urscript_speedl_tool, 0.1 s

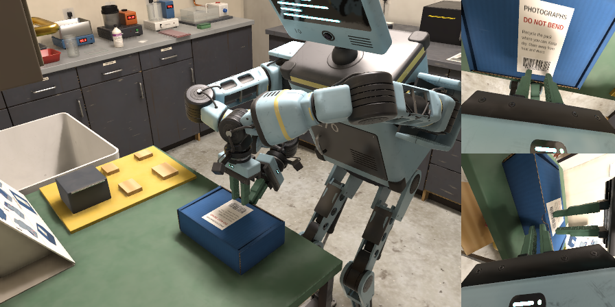R 27 654 917, -53 43 -73, -32 -90 -29, 8. L -6 622 885, 0 100 0, -66 0 75, 26. Base. Camera 1562, -2 48 88, 100 5 0

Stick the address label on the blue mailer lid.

speedl(in_tool([-0.167, 0.074, -0.086, 0.63, 0.10, 0.54]), a=5) # right
rq_move(211) # right
speedl(in_tool([0.010, -0.146, -0.113, -0.22, 0.00, 0.01]), a=5) # left
rq_move(184) # left
set_base([0.000, 0.000, 0.00])
